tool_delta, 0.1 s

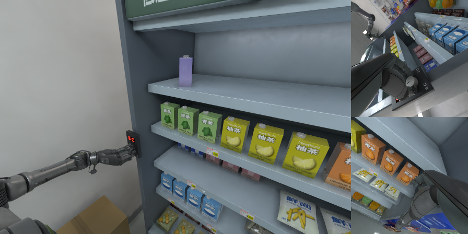R 667 244 60, 0 100 0, 59 0 81, 114, tips 18 -13 147, 25 124 148, 5 125 149, -15 125 145, -33 123 122. L -256 512 695, 59 -1 81, -81 0 59, 27, tips 19 -32 148, 26 -78 149, 5 -76 149, -14 -72 145, -33 -74 130. Camera 1682, 0 40 92, 100 0 0

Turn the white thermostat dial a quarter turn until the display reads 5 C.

R500500500500500500500 L500500501500500515485t502471491i499516495m500508497r500499500l500500500
